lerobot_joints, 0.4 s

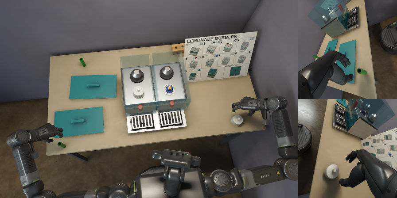R joints 91 89 -65 90 118 -82 -59, 443 -480 105, -3 -6 -100, 50 86 -6, 66, tips 15 6 125, 24 87 126, 7 87 126, -10 40 66, -22 39 60. L joints 122 91 -91 78 119 -93 -69, 412 553 129, -3 5 -100, -50 86 5, 30, tips 15 -25 125, 24 -70 125, 7 -70 125, -10 -40 66, -22 -39 60. Torso joints 112. Base. Camera 103 98 1343, 36 -5 -93, -12 -99 1
{"right_j1.pos": 91.2, "right_j2.pos": 89.4, "right_j3.pos": -65.0, "right_j4.pos": 90.2, "right_j5.pos": 118.1, "right_j6.pos": -82.2, "right_j7.pos": -58.5, "right_grip.pos": 69, "right_thumb_x.pos": 14.8, "right_thumb_y.pos": 6.3, "right_thumb_z.pos": 124.5, "right_index_x.pos": 24.0, "right_index_y.pos": 87.4, "right_index_z.pos": 125.6, "right_middle_x.pos": 6.6, "right_middle_y.pos": 87.0, "right_middle_z.pos": 125.7, "right_ring_x.pos": -10.1, "right_ring_y.pos": 40.0, "right_ring_z.pos": 66.1, "right_little_x.pos": -21.6, "right_little_y.pos": 39.1, "right_little_z.pos": 59.5, "left_j1.pos": 122.1, "left_j2.pos": 91.5, "left_j3.pos": -90.8, "left_j4.pos": 78.0, "left_j5.pos": 118.8, "left_j6.pos": -93.5, "left_j7.pos": -68.6, "left_grip.pos": 31, "left_thumb_x.pos": 15.1, "left_thumb_y.pos": -24.6, "left_thumb_z.pos": 124.5, "left_index_x.pos": 23.8, "left_index_y.pos": -69.6, "left_index_z.pos": 125.3, "left_middle_x.pos": 6.6, "left_middle_y.pos": -69.7, "left_middle_z.pos": 125.1, "left_ring_x.pos": -9.7, "left_ring_y.pos": -40.3, "left_ring_z.pos": 66.2, "left_little_x.pos": -21.5, "left_little_y.pos": -38.8, "left_little_z.pos": 59.7, "t1.pos": 112.5, "forward.pos": 0.0, "left.pos": 0.0, "turn_left.pos": 0.0}

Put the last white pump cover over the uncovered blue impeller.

{"right_j1.pos": 91.3, "right_j2.pos": 89.2, "right_j3.pos": -65.0, "right_j4.pos": 90.1, "right_j5.pos": 118.0, "right_j6.pos": -82.3, "right_j7.pos": -58.5, "right_grip.pos": 69, "right_thumb_x.pos": 14.9, "right_thumb_y.pos": 5.8, "right_thumb_z.pos": 124.4, "right_index_x.pos": 23.9, "right_index_y.pos": 87.6, "right_index_z.pos": 125.6, "right_middle_x.pos": 6.6, "right_middle_y.pos": 87.2, "right_middle_z.pos": 125.8, "right_ring_x.pos": -10.2, "right_ring_y.pos": 39.9, "right_ring_z.pos": 65.3, "right_little_x.pos": -21.3, "right_little_y.pos": 39.2, "right_little_z.pos": 59.1, "left_j1.pos": 122.1, "left_j2.pos": 91.3, "left_j3.pos": -90.9, "left_j4.pos": 77.8, "left_j5.pos": 118.8, "left_j6.pos": -93.5, "left_j7.pos": -68.7, "left_grip.pos": 31, "left_thumb_x.pos": 15.3, "left_thumb_y.pos": -24.5, "left_thumb_z.pos": 124.6, "left_index_x.pos": 23.8, "left_index_y.pos": -69.8, "left_index_z.pos": 125.4, "left_middle_x.pos": 6.6, "left_middle_y.pos": -69.8, "left_middle_z.pos": 125.0, "left_ring_x.pos": -9.7, "left_ring_y.pos": -40.5, "left_ring_z.pos": 66.2, "left_little_x.pos": -21.4, "left_little_y.pos": -38.9, "left_little_z.pos": 59.6, "t1.pos": 112.3, "forward.pos": -26.0, "left.pos": -1.0, "turn_left.pos": 0.0}
